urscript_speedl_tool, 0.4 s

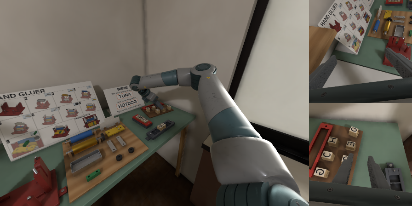R 38 350 683, 53 76 38, 59 -1 -81, 38. L -634 111 120, 23 67 70, 93 7 -37, 128. Base. Head -38 25. Camera 435, 0 43 90, 100 0 0

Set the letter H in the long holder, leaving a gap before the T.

speedl(in_tool([0.066, -0.160, 0.107, -0.11, 0.03, 0.10]), a=5) # right
rq_move(180) # right
speedl(in_tool([0.000, 0.000, 0.000, 0.00, 0.00, 0.00]), a=5) # left
rq_move(0) # left
set_base([0.000, 0.000, 0.000])
set_head([0.00, 0.00])
